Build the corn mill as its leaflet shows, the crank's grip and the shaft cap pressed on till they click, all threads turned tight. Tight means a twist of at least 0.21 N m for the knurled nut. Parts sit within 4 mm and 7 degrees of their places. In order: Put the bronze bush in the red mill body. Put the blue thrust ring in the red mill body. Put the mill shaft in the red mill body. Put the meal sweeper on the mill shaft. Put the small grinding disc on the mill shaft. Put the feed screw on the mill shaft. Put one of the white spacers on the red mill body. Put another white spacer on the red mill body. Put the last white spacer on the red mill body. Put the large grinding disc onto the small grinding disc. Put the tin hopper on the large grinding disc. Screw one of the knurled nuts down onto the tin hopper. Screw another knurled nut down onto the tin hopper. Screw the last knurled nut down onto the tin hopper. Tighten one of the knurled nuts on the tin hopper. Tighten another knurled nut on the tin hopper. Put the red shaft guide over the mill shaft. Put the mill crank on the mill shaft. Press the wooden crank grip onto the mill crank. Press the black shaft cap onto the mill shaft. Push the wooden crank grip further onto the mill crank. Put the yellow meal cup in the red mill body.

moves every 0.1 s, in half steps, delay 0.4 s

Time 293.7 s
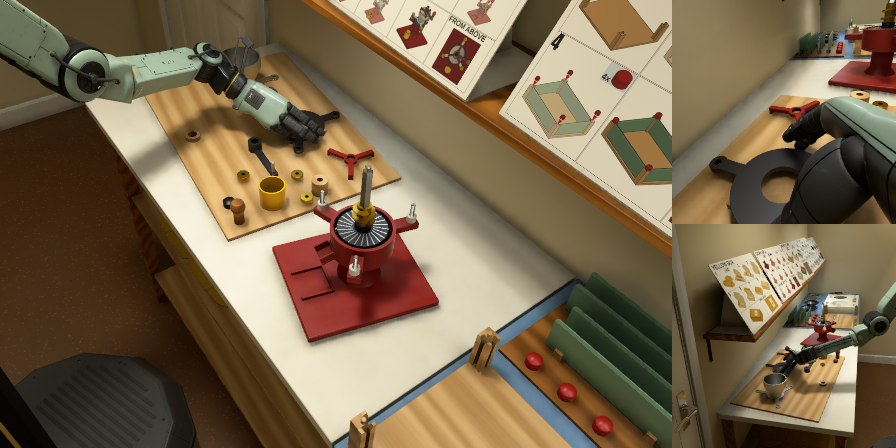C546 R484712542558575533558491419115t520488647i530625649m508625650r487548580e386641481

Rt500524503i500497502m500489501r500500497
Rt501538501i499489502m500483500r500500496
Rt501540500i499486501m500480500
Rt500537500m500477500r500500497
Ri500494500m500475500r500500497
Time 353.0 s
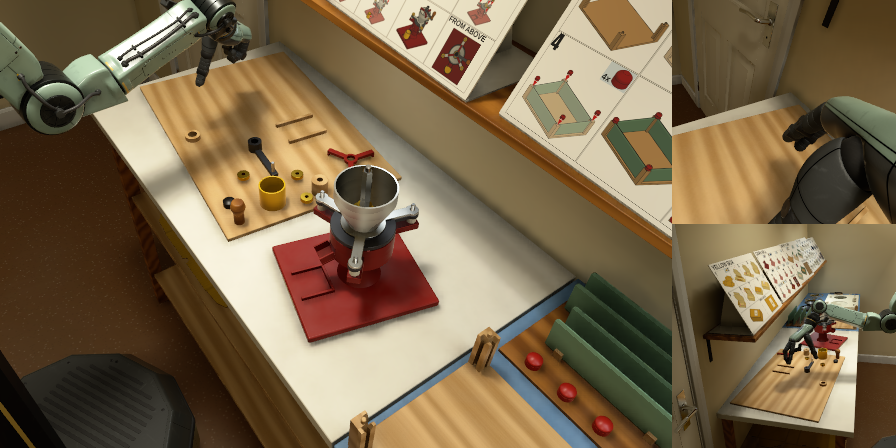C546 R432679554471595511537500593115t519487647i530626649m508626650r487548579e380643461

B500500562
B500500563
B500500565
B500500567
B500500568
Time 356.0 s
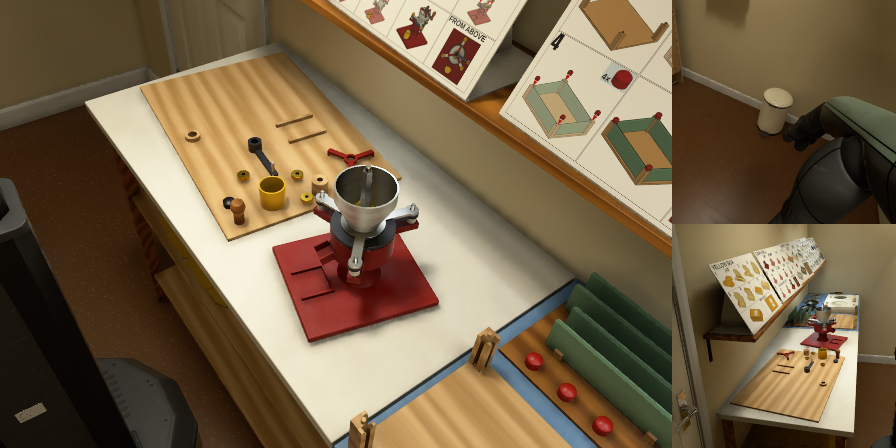C546 R276680560475595481441501581115t519487647i530626649m508626650r487548579e328642466

B443500500
B441500500
B442500500
B444500500
B449500500
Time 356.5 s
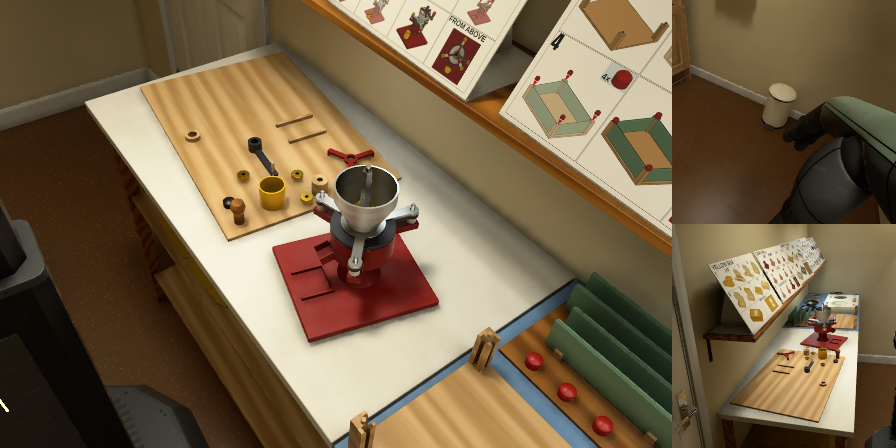C546 R293680533475595481441500581115t520487647i530626649m508626650r487548579e343642441

B454500500
B460500500
B468500500
B478500500
B488500500
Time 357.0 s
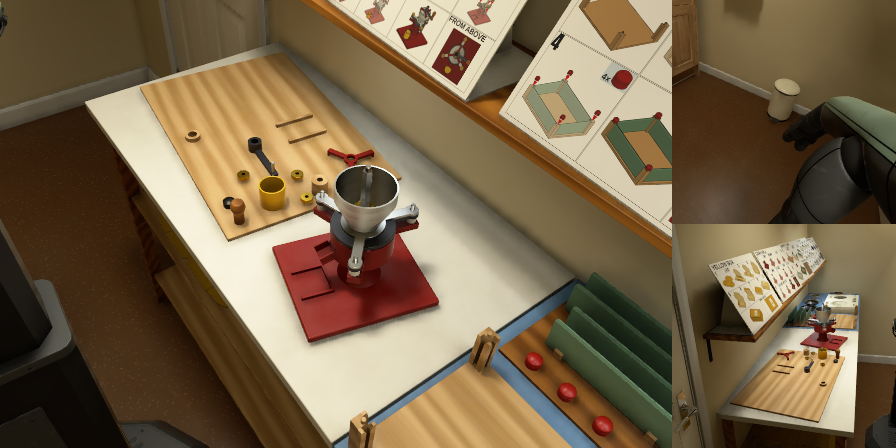C546 R308679510475595482441500581115t520487647i530626649m508626650r487548579e359642416

B496500499
B500500495
B501500488
B500500481
B500500475
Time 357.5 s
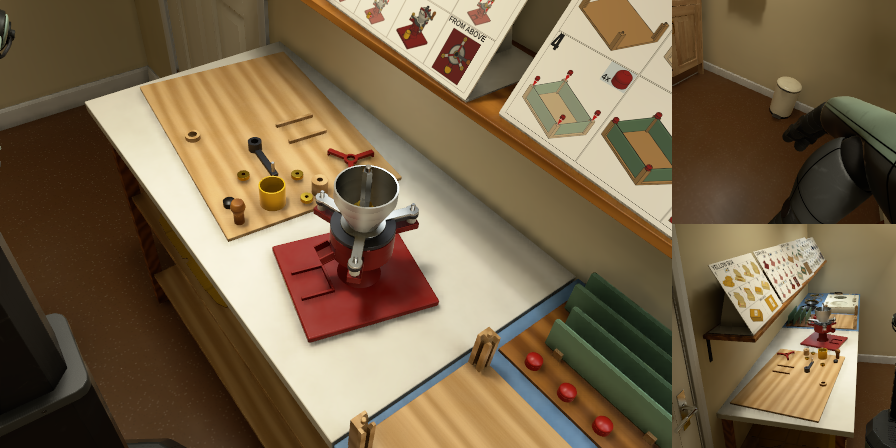C546 R314679501475595482441500581115t520487647i530626649m508626650r487548579e365643407

R504498499 B500500469
B500500463
B500500458
B500500453
B500500449
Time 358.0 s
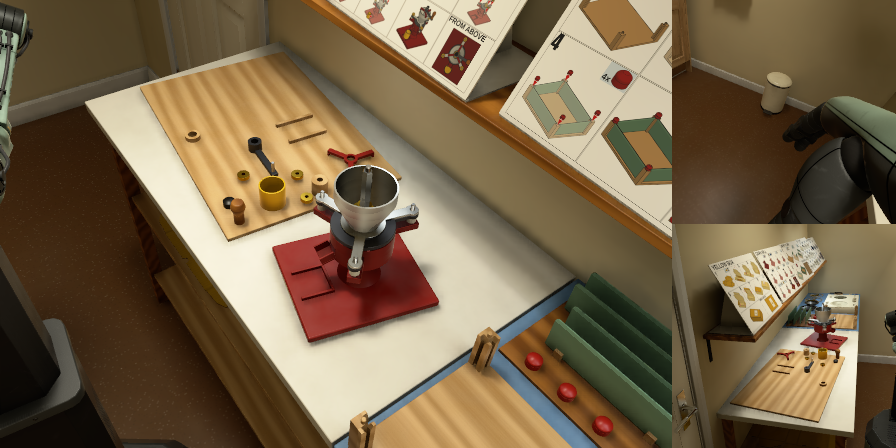C546 R328679507473595484449500586115t520487647i530626649m508626650r487548579e369642408

R502498500 B500500445
R502500500 B500500441
B500500438
B500500436
B500500434
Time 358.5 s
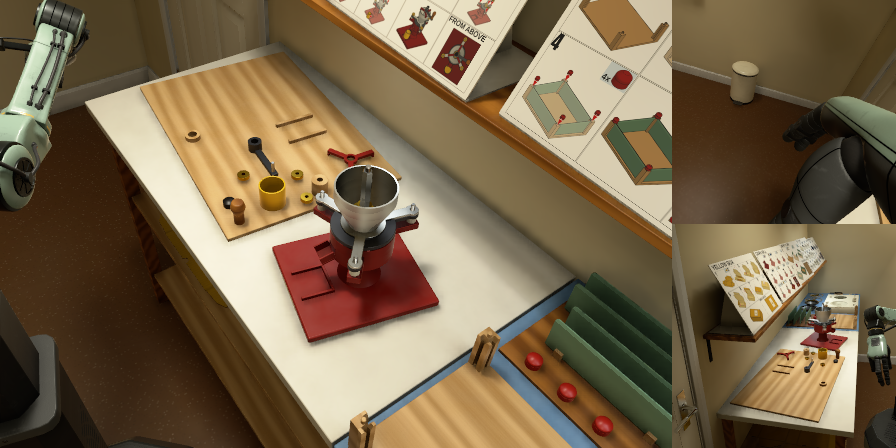C546 R356679514471595489464500593115t520487647i530626649m508626650r487548579e380642410

B500500433
B500500433
B500500434
B500500435
B500500436
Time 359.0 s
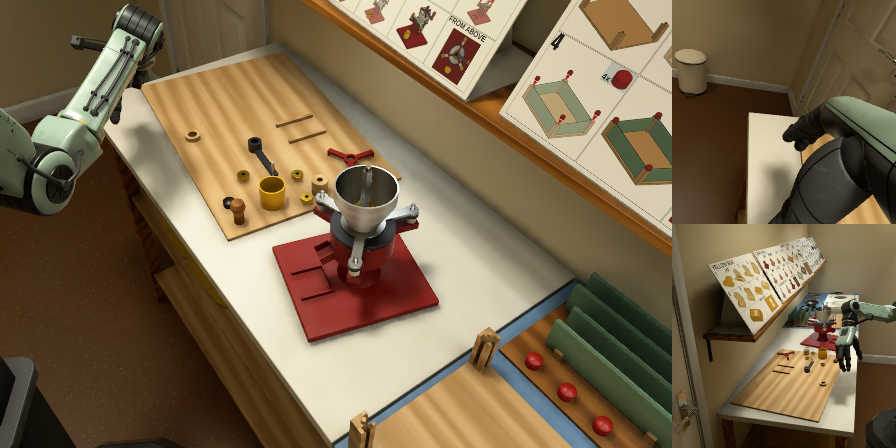C546 R397679516469595496489500599115t519487647i530626649m508626650r487548579e395642409

B500500438
B500500441
B500500445
B500500449
B500500453
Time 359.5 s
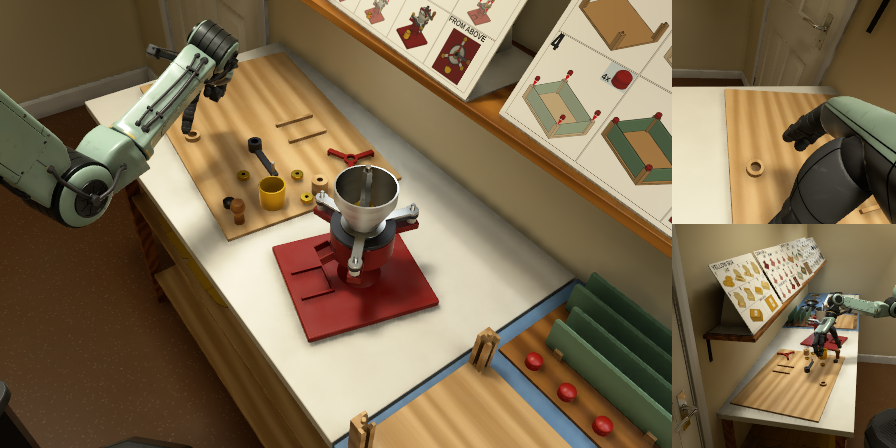C546 R438679507469595504514500599115t519487647i530626649m508626650r487548579e409642404

B500500458
B500500464
B500500470
R498500500 B500500476
B500500483
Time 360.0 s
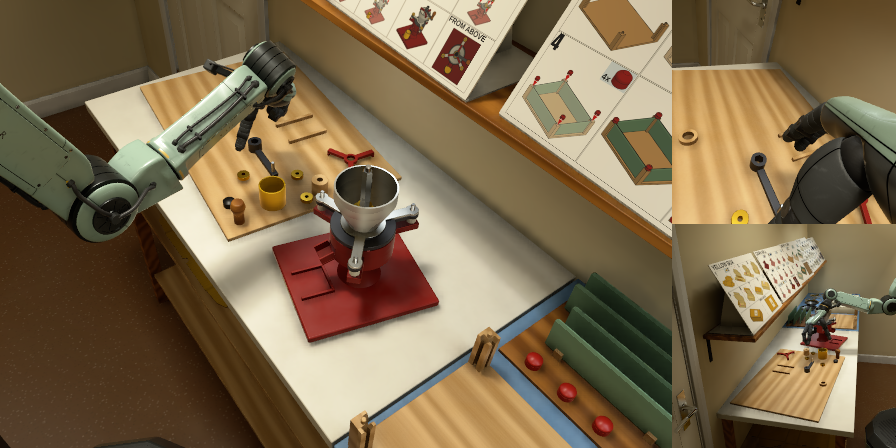C546 R467679493470595510533500594115t519487647i530626649m508626650r487548579e419642397

R497498503 B500500489
hold
hold
hold
Rm500499500 B500500500
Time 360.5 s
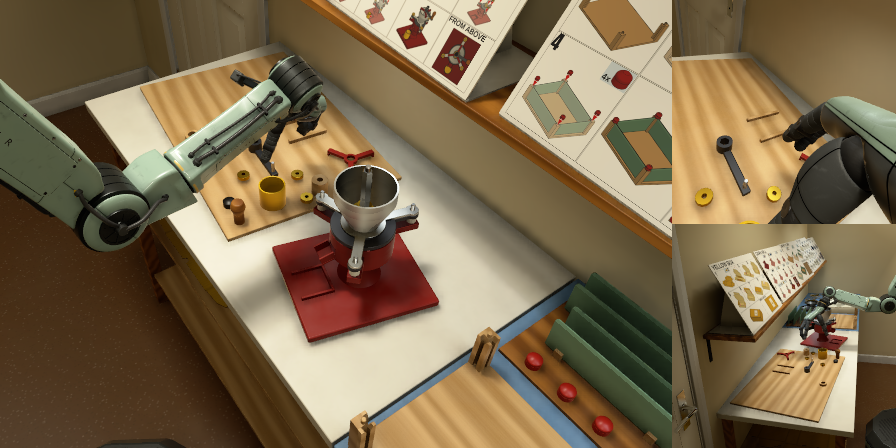C546 R479679485471595513541500591115t519487647i530626649m508626650r487548579e422642394

Ri497500500m499486501
Ri494500500m498449485
Ri492499499m499433456
Ri493500499m501451448
Rm502481463
hold
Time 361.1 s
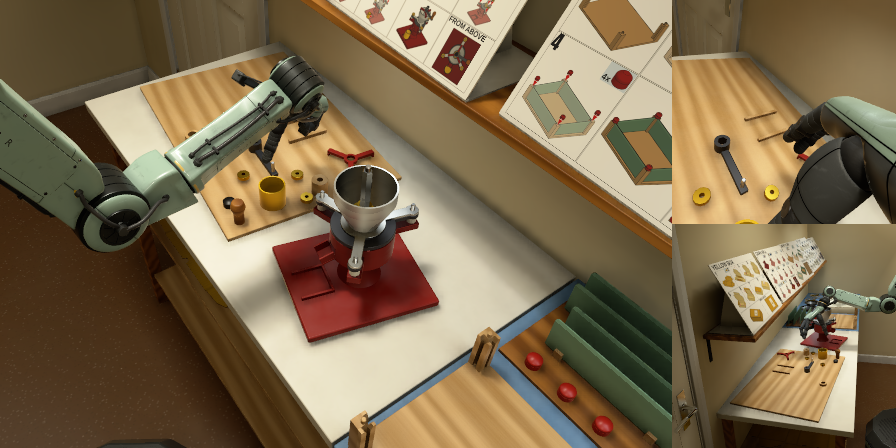C546 R479679485472595513541500591108t519487647i527625649m507601648r487548579e422642394

Rm500499493
Rm500500495
hold
hold
R504514509t500501500i499495501
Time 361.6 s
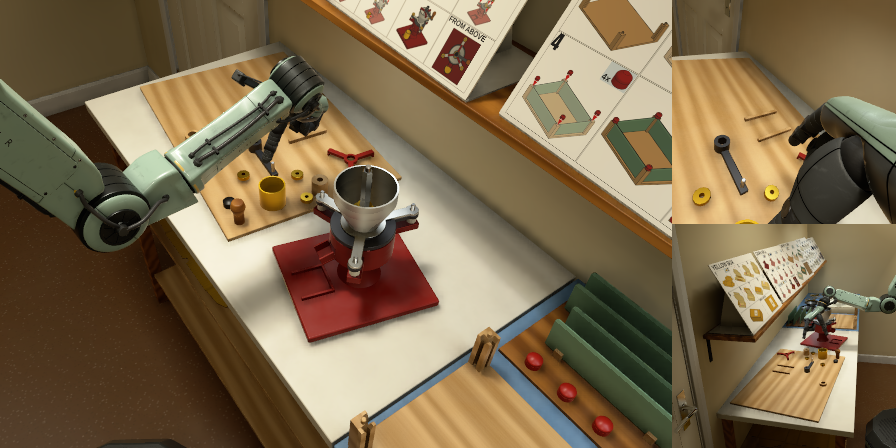C546 R479679485472595513541500591083t520487647i520626648m508552593r487548579e422642394

R511530522t500504501i499489502
R517548533500498500500t500507501i500487502
R522562538t500509501i500488501
R522568536500498500500t500510500i500489500
R516566529t500510500i500489500
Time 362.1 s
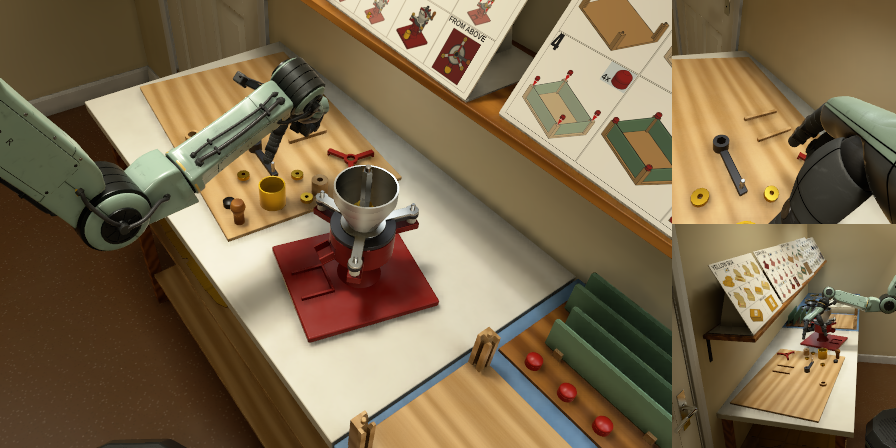C546 R480683488471595513541500591078t520489648i519620649m508552590r487548579e423642396

R510554518502500498500t500510500i500490500
R504538507t500511500i500490500
R500518502t500511500i500490500
Rt500511500i500489500
Rt500511500i500495500
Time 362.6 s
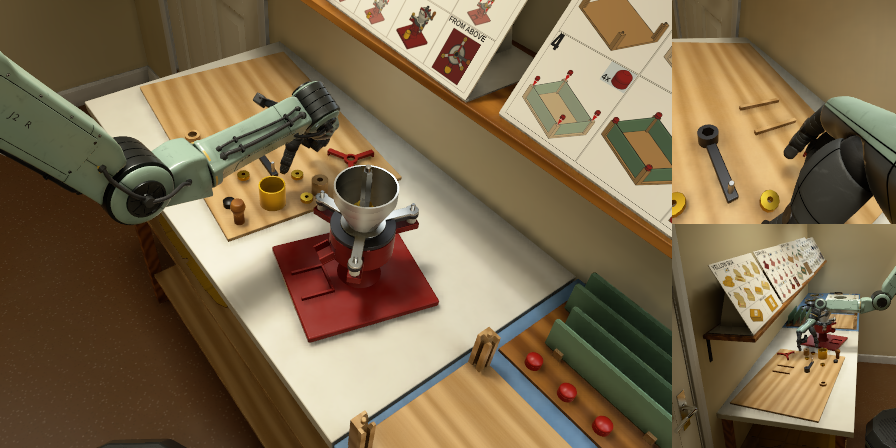C546 R485701497471595512539501592051t520506649i519599650m508552590r487548579e430636403

Rt500510500i500495500
Rt500510500i500496500
Rt500503500i501492499m500500499r500500499
Rt500499500i500498500m500501500r500500501
Rt500501500r500500501
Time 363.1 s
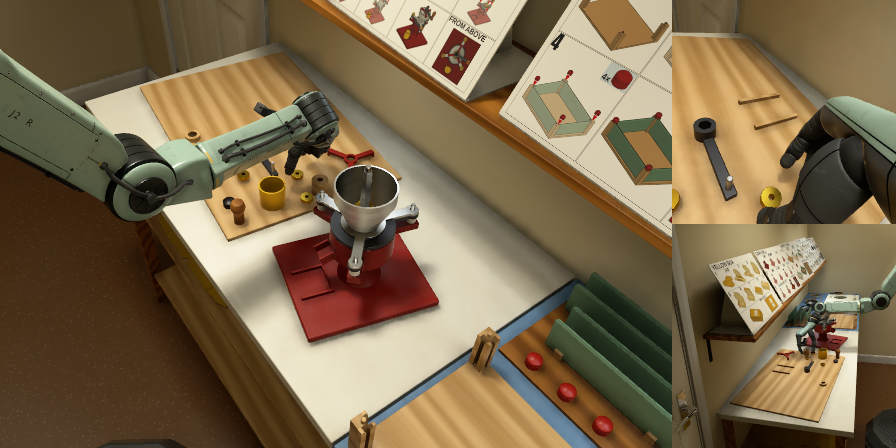C546 R485702497471595512539500592029t520522649i520588650m508552589r487548579e430636403

Rt500504499i500497499m500500501r500500501
Rt501513497i502488497m500500497r500500497
Rt500501500i500501500m499500500r500500499
Rm500500501
Rr500500502
Rr500500501
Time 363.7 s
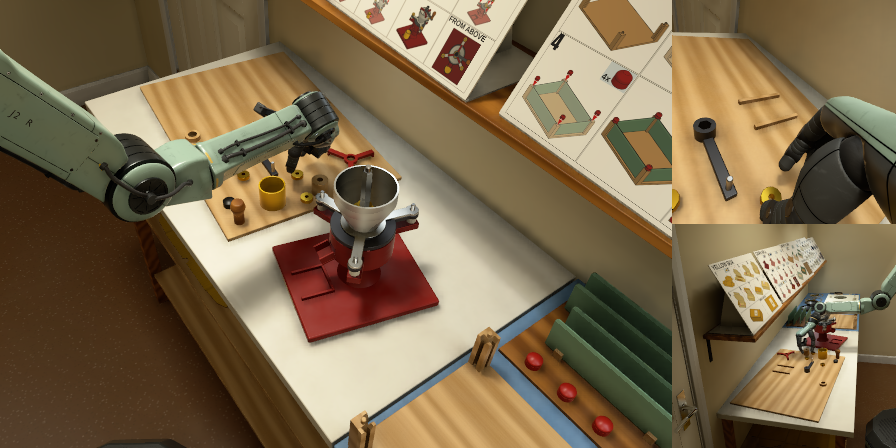C546 R485702497471595512539500592016t520531648i521578649m508553589r487548579e430636403

R500504500
R500522500
R500540500
R500544500
R500538500
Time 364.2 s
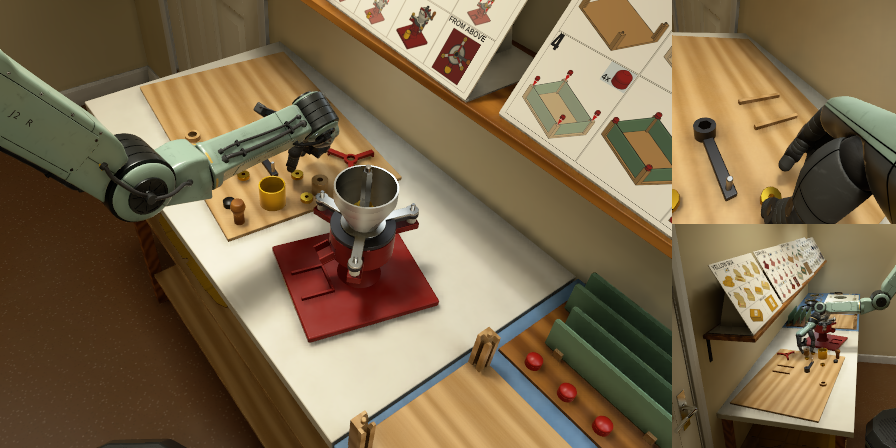C546 R485702497471595512539500592021t520528649i520584650m508553589r487548580e430636403

R500522500
hold
hold
Rt500502500i500499500
Rt500505500i500496500
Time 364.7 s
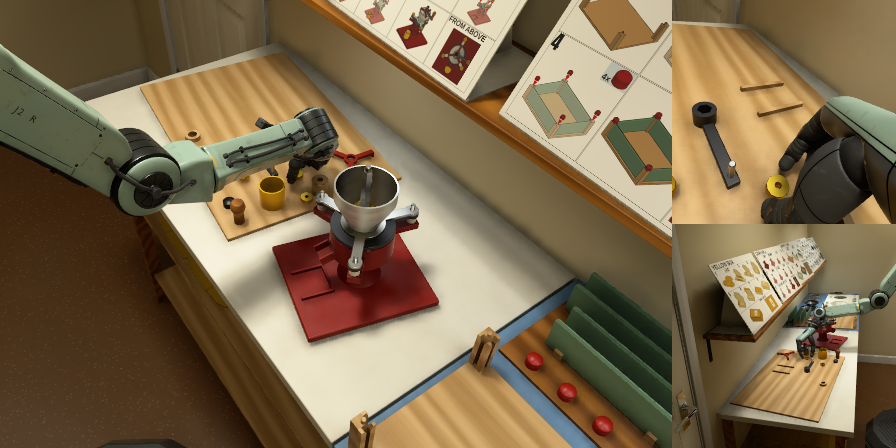C546 R485712497471595512539500592021t520528649i520584650m508553590r487548580e432635405

Rt500505500
Rt500504500i500496500
Rt500504500i500496500
Rt500504500i501496500
Rt500504500i501496500
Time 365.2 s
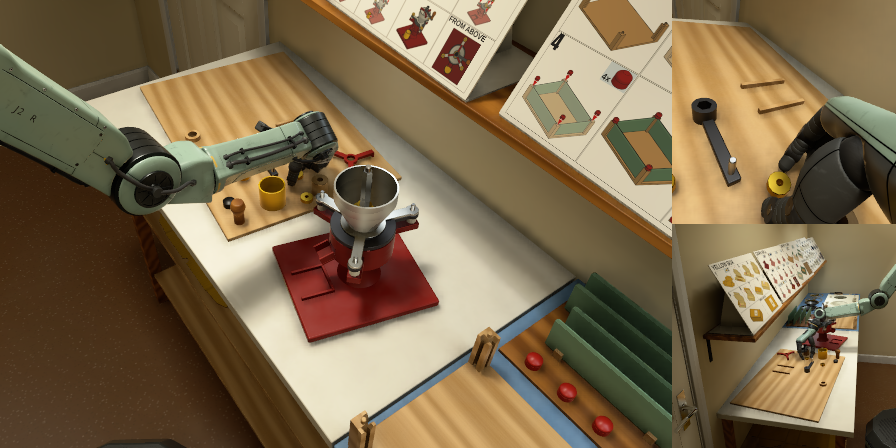C546 R485712497471595512539500592017t520531649i520581650m508553589r487548580e432635405

Rt500502499i500497499
Rt501507498i501492498m500500497r500500497
Rt501513496i502487496m500499496r500500496
R500496500t501514496i502486496m500500496
R505476495500498500500t501514496m500500496r500500497
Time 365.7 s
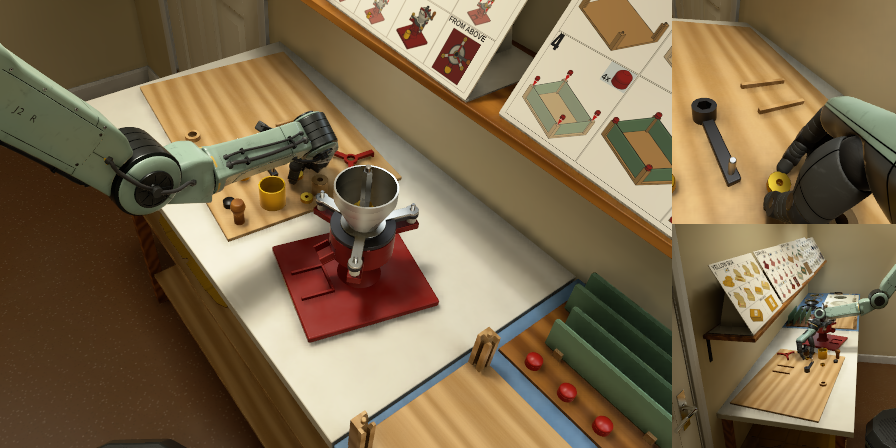C546 R485712497471595512539500592011t520535649i521577650m508553589r487548580e432635405

R516454488500496500500i502486496m500500496r500500497
R537442472502492498500m500500496r500500497
R557440453503486497500m500500496r500501497
R569444442503484497500m500500496r500501497
R573450439503486497500
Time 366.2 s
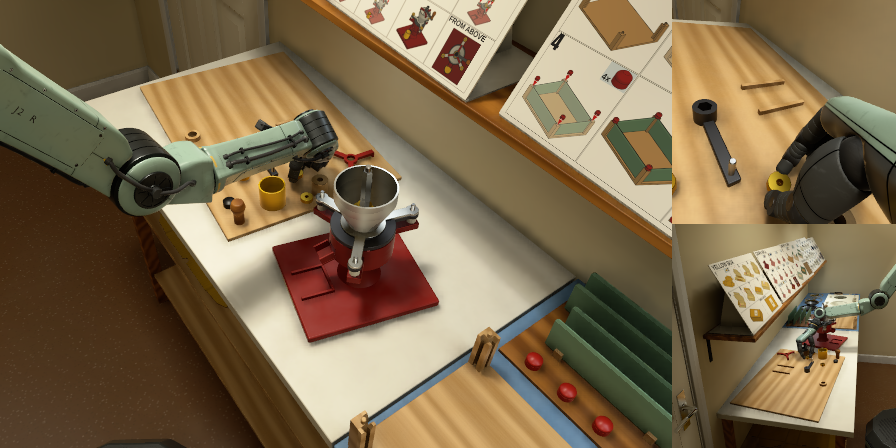C546 R486707495471595512538500593009t520536648i521576650m508553583r487548574e432635404

R574458435504488499500m500501497r500501497
R576462433502490500500
R575466431502494498500
R573470429503496497500r500502499
R570472426502496500500
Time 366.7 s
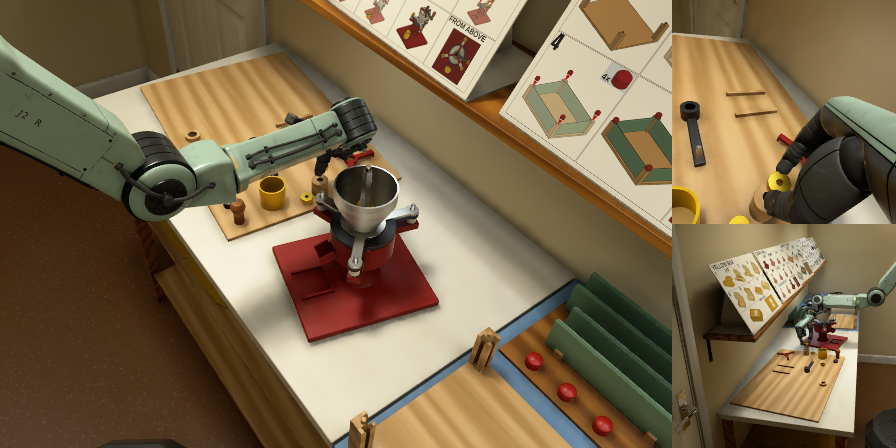C546 R502694482473596512527495596009t520536648i521576650m508553578r487549570e443631399

R568468424500496500500
R564462425498496500500
R557460422495496503500
R551456422493496506500
R545454425491496504500
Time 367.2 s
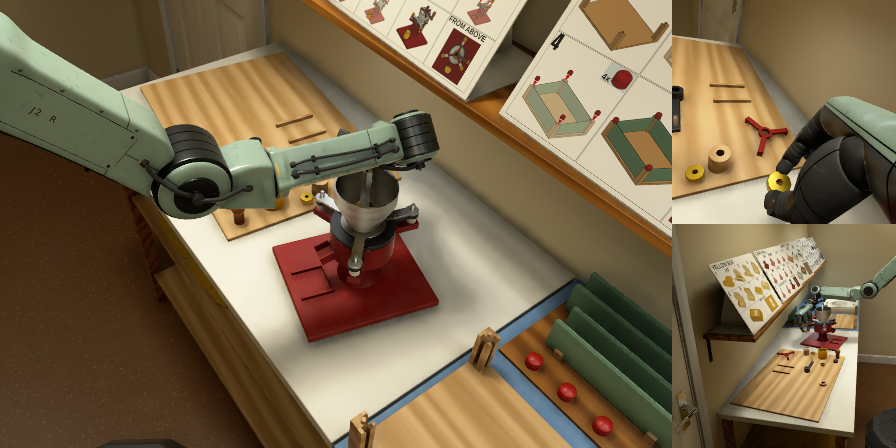C546 R524684459474596513521492597009t520536648i521576650m508554576r487552568e457623392

R534466440493496504500
R522484459495498503500
R510494479
R503498495
R500498502498498500500
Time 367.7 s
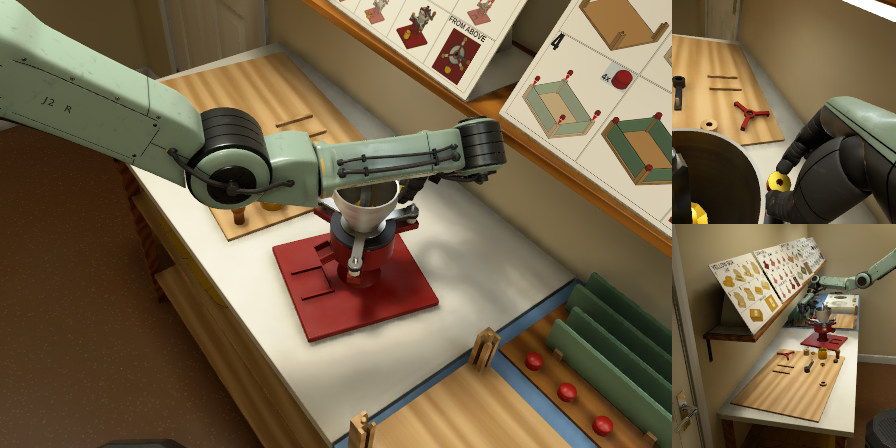C546 R538673439470595507518498598009t520536648i521576650m508554576r487552568e471611386

hold
R500500500
hold
R500500500500500498500
R498500500
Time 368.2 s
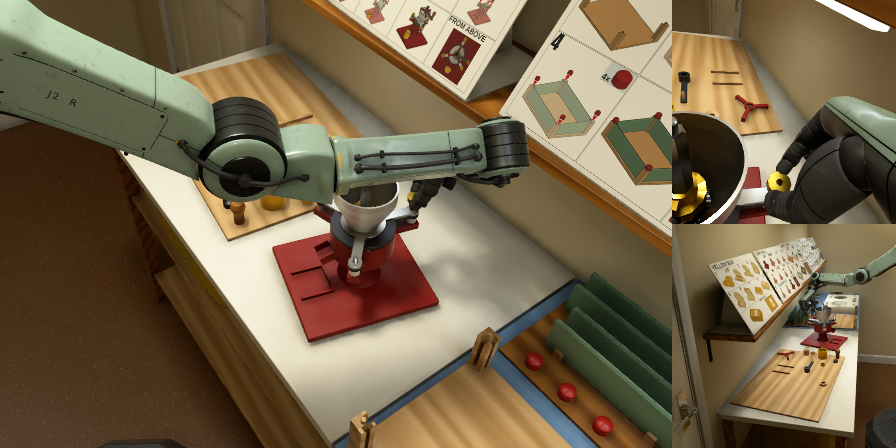C546 R539672436469595505517500599009t520536648i521576650m508554576r487552568e473608385

R498500500502502498500
R498500498501502496500
R498498498501500496500
hold
R500500500502500498500
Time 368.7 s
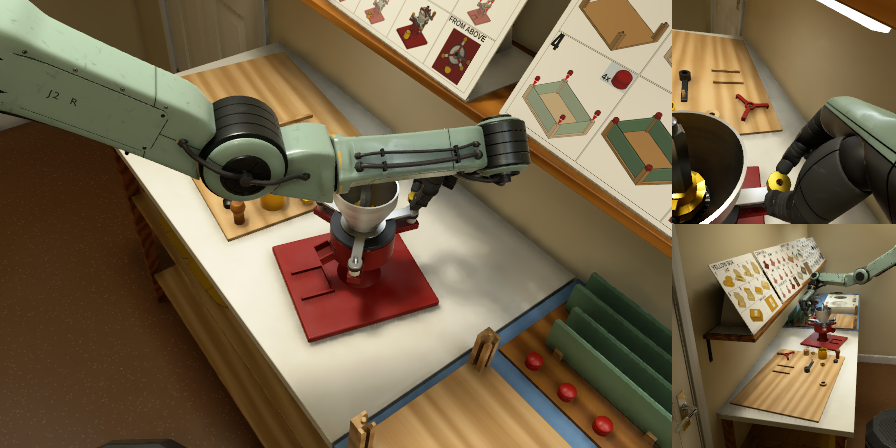C546 R539672436470595506517500599009t520536648i521576650m508554576r487552568e472610385

R500500500501500496500
R498500498
R498500498502500498500t502514496
hold
R500502500
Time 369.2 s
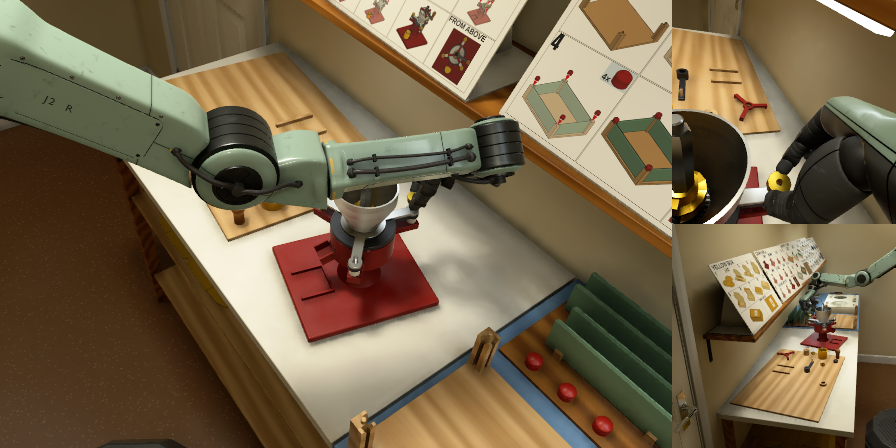C546 R539672436473596507517498598009t520536648i521576650m508554576r487552568e469613384

R500504500
R498508500
R498508500
R500508500
R500508500
